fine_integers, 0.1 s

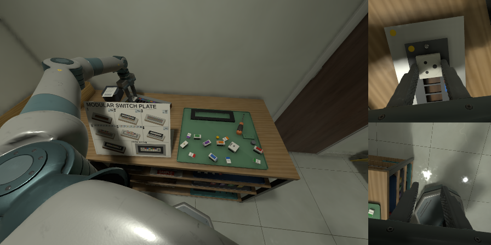R 405 -497 241, 0 0 -100, -94 -35 0, 44. L 609 704 68, 0 0 -100, 99 13 0, 45. Base. Head 27 50. Camera 123 35 666, 57 29 -77, 45 -89 0
40500,-49670,24086,-25752,17898,1,4445,60862,70369,6786,-20698,-23614,39,4458,0,0,0,4713,8712

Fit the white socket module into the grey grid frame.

40508,-49654,24096,-25740,17892,6,4445,60830,70431,5387,-20678,-23603,24,3465,0,7,0,4705,8708
